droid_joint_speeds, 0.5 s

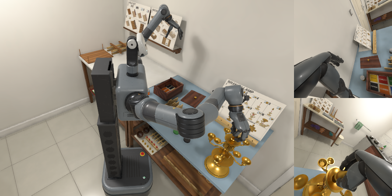R joints 108 79 -101 113 82 -102 130, 566 -322 311, 1 0 -100, 16 -99 0, 25, tips 17 25 124, 25 67 125, 6 66 124, -13 42 57. L joints 3 88 52 94 97 -108 -4, 400 549 495, 0 0 -100, -98 20 0, 96, tips 17 13 122, 29 -106 123, 6 -107 125, -18 -107 121. Torso joints 634. Base. Camera 40 -809 966, 10 77 -63, 100 -8 5

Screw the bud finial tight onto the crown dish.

[-0.14, 0.67, 0.04, 0.41, -0.36, 1.21, -1.87, 0.64, 0.000, -0.007, 0.000, 0.000, 0.007, 0.000, 0.000, 0.010, 0.002, 0.000, -0.003, 0.016, 0.00, -0.01, -0.01, 0.00, 0.00, 0.01, -0.01, 0.00, 0.000, 0.000, 0.000, 0.000, 0.000, 0.000, 0.000, 0.000, 0.000, 0.000, 0.000, 0.000, 0.003, 0.000, 0.000, 0.000]
